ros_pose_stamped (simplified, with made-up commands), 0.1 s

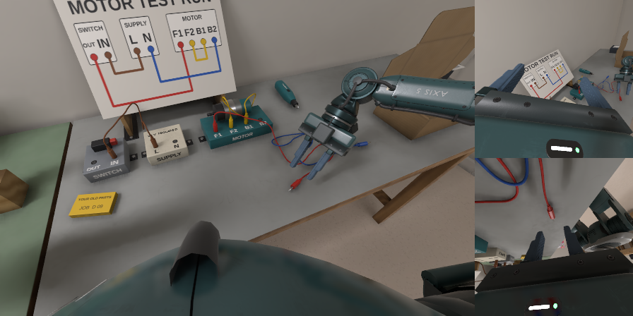R 382 -212 64, -31 50 -81, -83 -55 -2, 39. L 354 256 460, 87 -49 -7, -47 -77 -43, 110. Base. Head -9 49. Camera 107 -12 447, 65 -10 -75, -15 -99 0
right_pose: {position: {x: 0.3820, y: -0.2125, z: 0.0638}, orientation: {x: -0.839, y: 0.448, z: 0.268, w: 0.152}}
right_gripper: {position: 0.0389}
left_pose: {position: {x: 0.3538, y: 0.2563, z: 0.4596}, orientation: {x: 0.649, y: -0.337, z: 0.682, w: 0.026}}
left_gripper: {position: 0.1100}
base: {forward: 0.0000, left: 0.0000, turn_left: 0.000}
head: {pan: -0.149, tilt: 0.850}

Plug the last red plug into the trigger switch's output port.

right_pose: {position: {x: 0.3811, y: -0.2123, z: 0.0548}, orientation: {x: -0.840, y: 0.448, z: 0.268, w: 0.152}}
right_gripper: {position: 0.0279}
base: {forward: 0.0001, left: 0.0000, turn_left: 0.000}
